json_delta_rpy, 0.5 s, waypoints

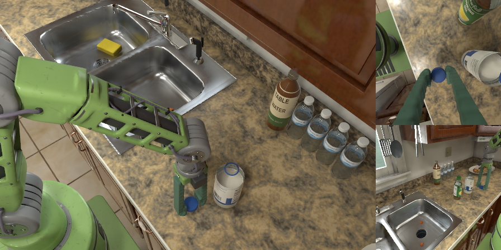R 440 -205 128, 0 0 -100, 99 -15 0, 40. Camera 196 -503 1050, 36 45 -82, 78 -63 0

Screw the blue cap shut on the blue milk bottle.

{"arm": {"position": {"x": 57.8, "y": -7.8, "z": 100.0}, "rotation": {"roll": 0.1, "pitch": -0.3, "yaw": 36.4}, "grip": 0.01}}
